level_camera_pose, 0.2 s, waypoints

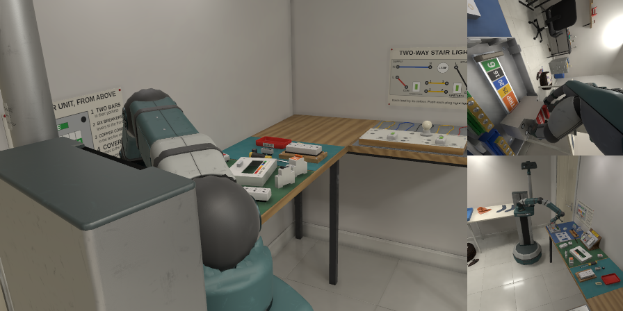R -238 510 929, -30 83 -46, 85 1 -53, 25, tips 21 19 124, 21 72 125, 6 45 63. Base. Camera 586, -2 31 95, 100 6 0
R440627482470583454585501447025t500500500i500500500m500500500 B500500500

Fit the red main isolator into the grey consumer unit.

R440629482470583454585501447009t502534489i499468488
